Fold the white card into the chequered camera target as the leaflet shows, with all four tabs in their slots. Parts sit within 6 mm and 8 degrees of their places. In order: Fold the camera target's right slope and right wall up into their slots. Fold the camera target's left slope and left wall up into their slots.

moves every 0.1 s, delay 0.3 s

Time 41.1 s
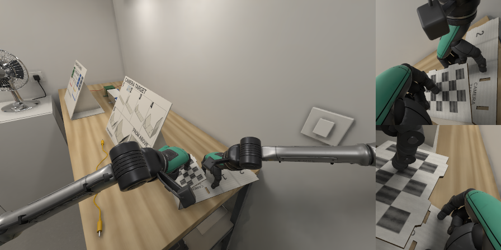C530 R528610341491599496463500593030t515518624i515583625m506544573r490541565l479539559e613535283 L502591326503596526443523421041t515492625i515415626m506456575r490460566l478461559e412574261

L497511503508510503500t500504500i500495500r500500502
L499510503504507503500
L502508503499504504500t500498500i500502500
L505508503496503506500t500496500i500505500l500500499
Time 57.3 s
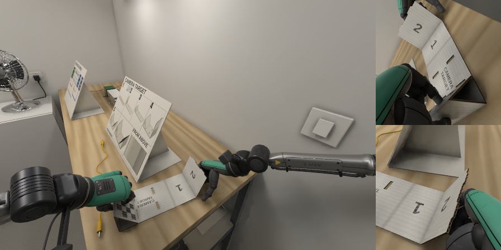C530 R517610331457585471452506588037t515511624i515583625m506544574r490541566l478539560e616539280 L462604312483594530414501448011t515471624i515435625m506455562r489457556l478458551e384560233

R490483497507492495500i501499500
R489485496508490495500
R488487495509489495500
R487489495509489494500
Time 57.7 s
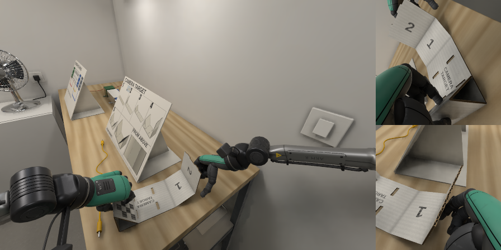C530 R515603330460587472449505586037t515511624i515583625m506544574r490541566l478539560e616538280 L462604312482594530414501448011t515472624i515435625m506455562r489457556l478458551e384560233

R485490494509489494500
R484492493509489495500t500498500i502503500
R482493494509489496500
R482495494510489496500t500497500i501506500e487490511
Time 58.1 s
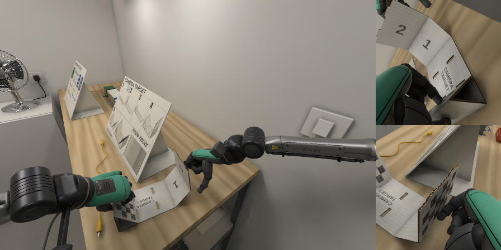C530 R512598329471593478438499579037t515511624i515582625m506544574r490541566l478539560e614535282 L462604312482594530414501448011t515472624i515435625m506455562r489457556l478458551e384560233

R481496495510490496500
R482498495510490497500t500496500i500508500
R482500495510491497500t500497500i500507500
R483499496510491497500t500496500i500508500
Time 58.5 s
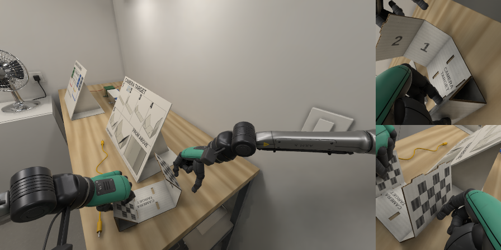C530 R505595327480597487427494568039t515509624i516583625m506544574r490541566l478539560e610532286 L462604312482594530414501448011t515471624i515435625m506455562r489457556l478458551e384560233

R484496497510491498500t500498500
R486493498510491498500t500497500i501505500
R488492498510491499500
R490494499508493499500i500502500
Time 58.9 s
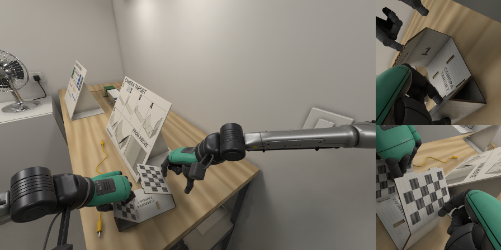C530 R499594325485599499419488557047t515505624i515591625m506544574r490541566l478539560e605530290 L462604312483594530414501448011t515471624i515435625m506455562r489457556l478458551e384560233

R495497500504496500500i499500500
Ri500499500
Ri500498500
Ri501498500
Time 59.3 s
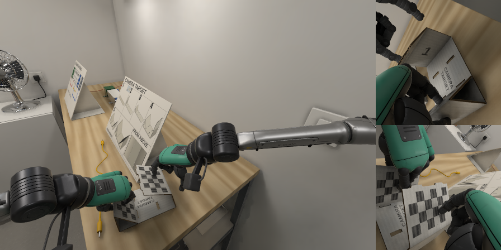C530 R494591324487599511412483545052t515503625i516595625m506544574r490541566l478539560e602528292 L462604312483594530414501448011t515471624i515435625m506455562r489457556l478458551e384560233

Ri500497500
hold
R500501502i500498500
hold
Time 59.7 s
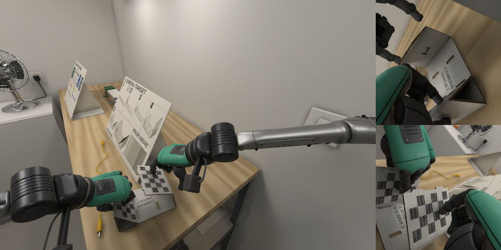C530 R493590324486598512412483544051t515502625i515594625m506544574r490541566l478539560e602528292 L462604312483594530414501448011t515471624i515435625m506455562r489457556l478458551e384560233

R500502502i501498500
hold
hold
hold
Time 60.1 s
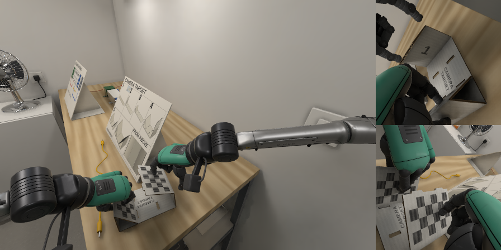C530 R493591324486598512412483544050t515502625i515592625m506544574r490541566l478539560e602528292 L462604312483594530414501448011t515471624i515435625m506455562r489457556l478458551e384560233

R496501501504497499500t500498500i500501501
R493502502508493499500
R493505503510492500500i500502500
R496509505510493501500
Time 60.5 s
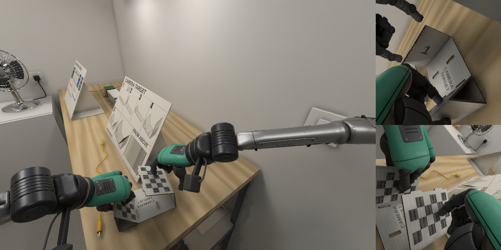C530 R493591325486598512412483544050t515502625i515591625m506544574r490541566l478539560e602528292 L462604312483594530414501448011t515471624i515435625m506455562r489457556l478458551e384560233

R499511505509493501500
R500511506507494500500t500502500i500499500
R500509504504496498500t500503500i500497500
R498507502502499496500t500508501i500491501m500500497r500500498l501500498
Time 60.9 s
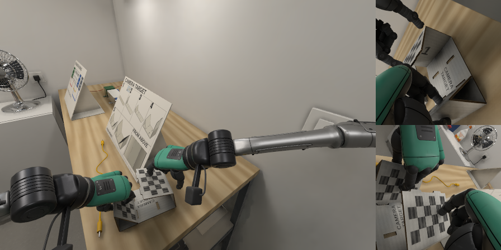C530 R491593326485596524408477532052t515501625i515592625m506544574r490541566l478539560e601530293 L462604312483594530414501448011t515471624i515435625m506455562r489457556l478458551e384560233

R496508500500500495500t500511501i500487501r500500497l501500497
R494509499499500494500t500507500i501491500m500500497r500500497
R494511498499500493500t500506500i501492500m500500497r500500497l501500497
R495511498499500491500t500503499m500500497r500500497e480492510
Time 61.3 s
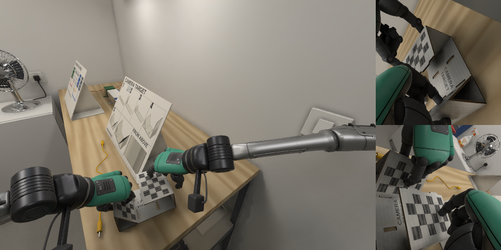C530 R491596327486595529406479526045t515506625i515589626m506544572r490541565l479539559e601531294 L462604312483594530414501448011t515471624i515435625m506455562r489457556l478458551e384560233

R496511499499500490500t500508499i501490499m500500497r500500497l500500498e481489509
R496510501499501490500t500505499i501492499m500500497r500500497l500500498
R497507501500500492500t501507499i501489499m500500497l500500498
R498508500500500493500t501504500i500495500r500501498l500501498 L500509500
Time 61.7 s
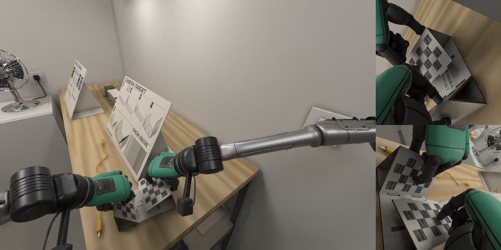C531 R489599326496596528404489526034t515514625i515583626m506544568r490540561l479539555e595529297 L462603312483594530414501448011t515471624i515435625m506455562r489457556l478458551e384559233

R499505501500500495500t501506500i500493500m500501499r499502499l500501499
R500504501t502507499i500493499m500500501r499501500l500501500
R503505503t503507499r500500501l500500501
R505505504t502506499
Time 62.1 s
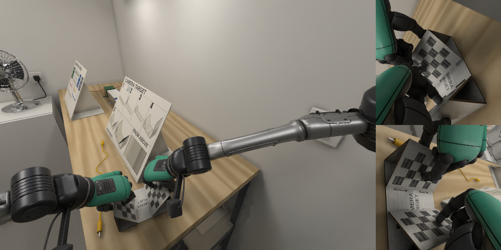C530 R488602326507596527404500526028t514517624i515577625m506544565r490541558l479540552e587526301 L462604312483594530414501448011t515471624i515435625m506455562r489457556l478458551e384560233

R506505505
R507505505
R506506505
R506506504m500500501r500500501
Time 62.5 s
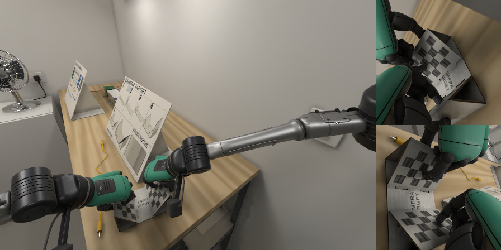C530 R489602326507596528403500526026t514519624i515577625m506544566r490541559l478540553e587526301 L462604313483594530414501448011t515471624i515435625m506455562r489457556l478458551e384560233

R505505504
R505505504
R504504503
R504504503t502505500i501493500
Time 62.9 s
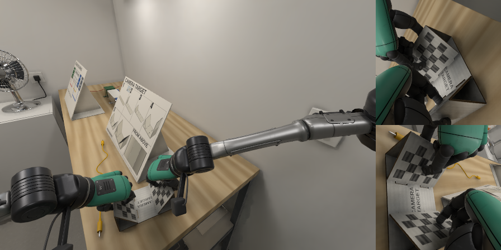C530 R491603327507596528404500526024t514520624i515575625m506544567r490541559l478540553e589527300 L462604313483594530414501448011t515471624i515435625m506455562r489457556l478458551e384560233

R504502503
R504503504
hold
hold
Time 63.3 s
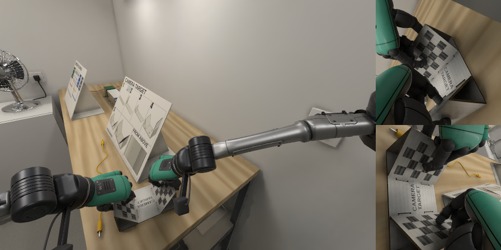C530 R492603328507596528403500526021t514523624i515574625m506544567r490541560l478540553e590527299 L462604312483594530414501448011t515471624i515435625m506455562r489457556l478458551e384560233

R503501503l501500501 L500504500t502486496i502512496
R503500503t501500500i500495499m500500502r500500502 L500500500t501495499i501504499
R503499503t500493501i499502500m500500505r500498503l500500503 L500499501t500501500i500499500
R502496503t500494501i499501500m500500506r500498504l500500503 L500497501499499501500
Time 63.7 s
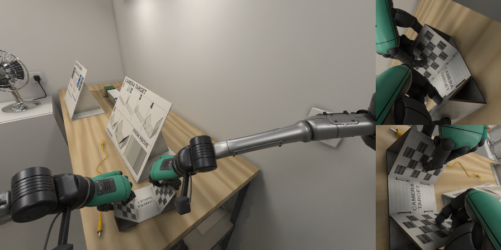C530 R492603328507596527403500526021t515524624i516575625m506544567r490541560l478540554e591527299 L462604313483594530414501448011t515471624i515435625m506455562r489457556l478458551e384560233

R501488502500504500500t500490500i499507500m500500505l500500503 L500489500500496501500t499502500i500501500
R500479501500507500500t500487500i500513500r500500502 L500479500500493500500t499503500i501500500
R501468499500511500500t500484500i500517500r500500502l500500502 L499468500501490500500t500507500i500495500m500501502r500501501l500501501
R503461499500514500500t500483500i500517500r500501501 L497460499500487500500t500512500i500488500m500501506r501503503
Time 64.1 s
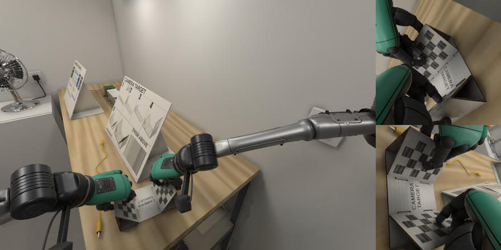C531 R493602328508596527404501527027t515518625i515577625m506543573r490539563l479540557e591526298 L462603312482594528415499447013t515472624i515432625m506455562r489457556l478458551e384560233

R506457498500515500500t500483499i500515499r500501501l500499501e502479492 L495457498500485500500t501516500i500484500m500502507r500502506l501502505
R508458497500515499500t500487498i500510498e502477491 L493457497500485500500t501517500i500482500m500501507r500500505l501501503
R511461497500514499500e504480490 L490461495500486501500t500518500i500482500m500500506r500500503l501501506
R513466496500513499500 L488465494500487501500t500514500i500487500r500500502
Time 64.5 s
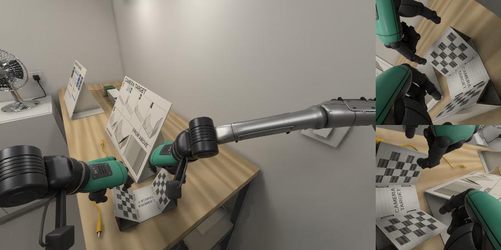C531 R494589328512596525409500542058t515498625i515598626m506544574r490540565l478540559e592522297 L461589312478594526424500435026t514481624i515424625m506456567r490460558l478459552e385557235

R513473496500510500500 L488474495500490501500r500500502l501500504
R511482496500507500500 L490482496500493500500r500500502
R506491498500504499500 L494491497500496500500r500500502l500500501
Lr500500502
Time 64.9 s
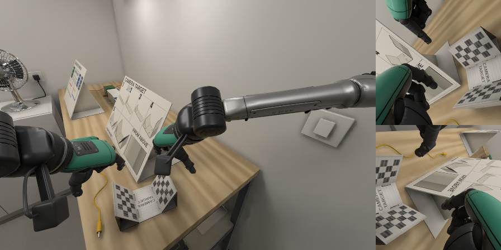C531 R499574326517596523419500558071t515488623i515605624m506544574r490540566l478539559e594514293 L457574310473594521438500422057t515502624i515403625m506457574r490460563l478461558e384551237

hold
R500500500
hold
L500499500
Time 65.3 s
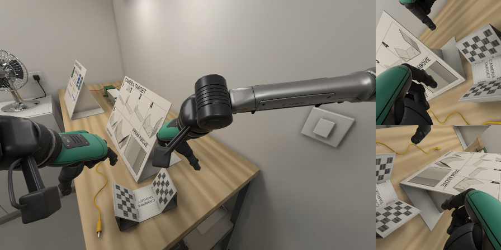C531 R501570325518596522422501562071t515488623i515605624m506544574r490540566l478539559e596512291 L454571309472594520441500419060t515504624i515402625m506457574r490460566l478461560e384549237

hold
R500499499
hold
hold
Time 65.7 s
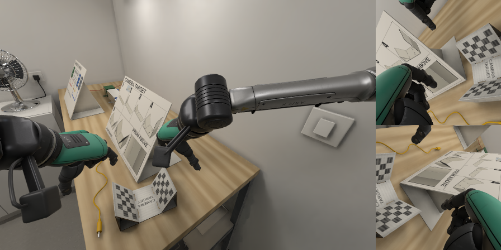C531 R501570325518596522422501562071t515488623i515605624m506544574r490540566l478539559e596512291 L454571309472594520441500419060t515504624i515402625m506457574r490460566l478461560e384549237

hold
hold
hold
hold
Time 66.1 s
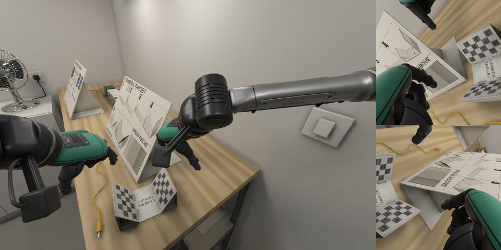C531 R501570325518596522422501562071t515488623i515605624m506544574r490540566l478539559e596512291 L454571309472594520441500419060t515504624i515402625m506457574r490460566l478461560e384549237

hold
hold
hold
hold
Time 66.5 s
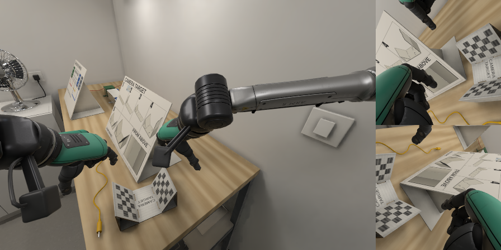C531 R501570325518596522422501562071t515488623i515605624m506544574r490540566l478539559e596512291 L454571309472594520441500419060t515504624i515402625m506457574r490460566l478461560e384549237

hold
